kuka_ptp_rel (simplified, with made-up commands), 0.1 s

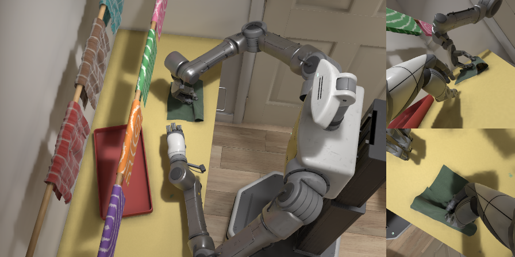R joints 44 47 -48 106 69 -102 46, 535 -244 792, -69 -14 -71, 70 14 -70, 1, tips 17 41 132, 24 55 134, 6 60 134, -11 64 130. L joints 32 37 -67 102 -15 -3 60, 553 -57 803, 29 -60 -74, -32 67 -67, 24, tips 15 -31 134, 25 -71 135, 6 -71 135, -11 -71 131. Torso joints 676. Base. Camera 265 745 2441, 13 -46 -88, -96 -27 0

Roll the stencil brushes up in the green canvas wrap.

R: PTP_REL {A1 0.71, A2 0.07, A3 -0.69, A4 -0.67, A5 1.01, A6 0.15, A7 -0.08}
R: GRIP(0.0)
R: SET_index({index_x -0.3, index_y -1.5, index_z -0.4})
L: GRIP(24.7)
